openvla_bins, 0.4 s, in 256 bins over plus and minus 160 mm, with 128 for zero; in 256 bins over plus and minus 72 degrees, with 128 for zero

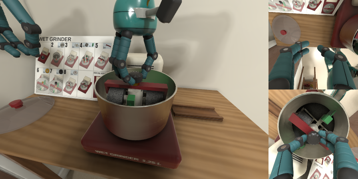R 5 -35 225, 0 85 53, -81 31 -50, 30, tips 0 -24 145, 12 21 146, -12 24 147. L -257 -95 212, 0 84 54, 99 9 -14, 22, tips 0 20 146, 12 -19 147, -12 -19 146. Base. Head -2 32. Camera 275, 0 -85 -53

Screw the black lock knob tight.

128 128 128 128 128 128 33 128 124 129 128 130 128 128 132 129 123 131 131 128 128 128 66 128 134 128 128 121 128 128 121 128 128 128 128 128 128
